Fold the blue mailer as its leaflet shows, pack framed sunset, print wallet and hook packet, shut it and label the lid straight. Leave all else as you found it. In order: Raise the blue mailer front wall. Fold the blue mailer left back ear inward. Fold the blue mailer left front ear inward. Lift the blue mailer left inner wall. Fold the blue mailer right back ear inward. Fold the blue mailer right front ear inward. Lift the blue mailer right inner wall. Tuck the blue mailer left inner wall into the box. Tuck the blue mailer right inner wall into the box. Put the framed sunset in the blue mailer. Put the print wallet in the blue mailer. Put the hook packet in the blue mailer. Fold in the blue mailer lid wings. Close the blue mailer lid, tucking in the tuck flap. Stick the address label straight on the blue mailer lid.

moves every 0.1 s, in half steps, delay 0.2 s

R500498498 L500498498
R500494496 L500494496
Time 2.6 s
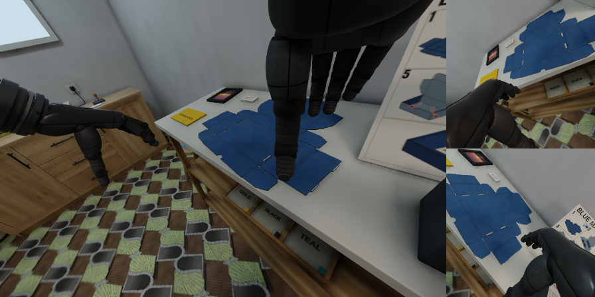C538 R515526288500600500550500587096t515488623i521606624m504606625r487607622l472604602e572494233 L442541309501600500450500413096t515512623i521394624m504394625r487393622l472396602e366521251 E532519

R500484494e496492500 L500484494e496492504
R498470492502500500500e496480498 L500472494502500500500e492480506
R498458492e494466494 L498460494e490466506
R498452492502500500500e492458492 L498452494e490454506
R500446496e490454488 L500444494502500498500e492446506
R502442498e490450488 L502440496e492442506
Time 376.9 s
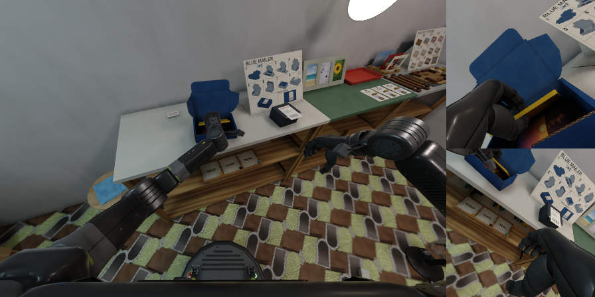C550 R578606327502600493474507596060t515509625i521584625m504584625r487585621l472587609e629582248 L488625402489579560514561422008t516463623i522440625m504440625r487441622l473442610e441607297 E500548

L498534502456500494500t500508500i500489500m500491500r500492500l499489500
L498538502458500494500t500501499i500494500m500497500l501493500
L498528496466500494500t500505499i499490500m500493500r500492500l501492500
L500512490474500495500t500508499m500490500r500491500l501490499
L499508482480500497500t500510499m500489500
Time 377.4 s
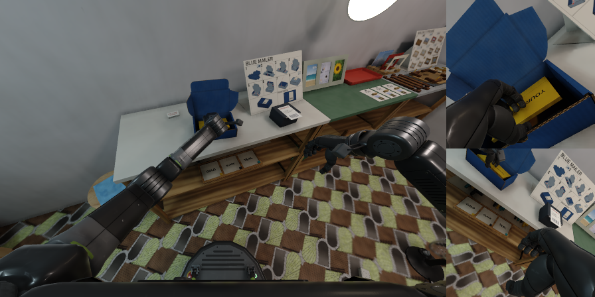C550 R578606327502600493474507596060t515509625i521584625m504584625r487585621l472587609e629582249 L488633401494596529517529406028t515475624i522431625m504431625r487434622l472433610e445601302 E500548

L501506480484500497500t500510500i500499500m500494500l499494500
Lm500502501
L500502490t500498501m500501501
Lt500488499i500504500m500502500
Lt501481497i500507499m500504499
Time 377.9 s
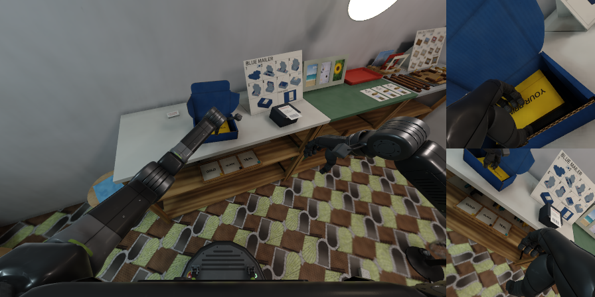C550 R578606327502600493474507596060t515509625i521584625m504584625r487585621l472587609e629582248 L489635398498599513518513402043t516481623i521426625m504422625r487425622l472423609e447598304 E500548

L498504498t501484497i500508499m500505499r500503500l500504500
Lt501491499i500506500r500504500
L496476500t500498500i500501500m500499500r500501500l500501500
L496438496504500502500t500511502i500491501m500493501r500492500l500492501
L487412483504498500500t499522502i500483501m500488501r500488500l501488500
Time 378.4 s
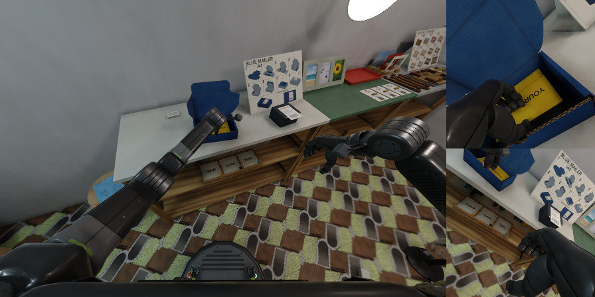C550 R578606327502600493474507596060t515509625i521584625m504584625r487585621l472587609e629582249 L489634398498599512518513402026t516469623i521431625m504426624r487427622l472426610e447598304 E500548

L474416457502496496500t499523501i500484500m500489500r500487500l501488499e460504500
L459438434496492492500t500515500m500494500
L448456418494492490500i500497500
L436472419490490490500l500499500e437530475
L425480427489490488500e419516480
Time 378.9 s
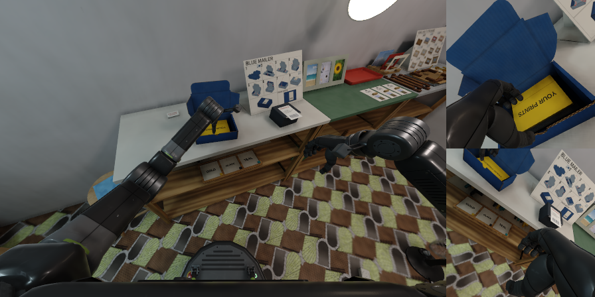C550 R578606327502600493474507596060t515509625i521584625m504584625r487585621l472587609e629582248 L485619390499599513520513403063t515492624i521414625m504413625r487414622l473411609e440599303 E500548

L413486446489490488500e417508480
L402492460489492488500e421508476
L423496478492494492500
L459496490
hold
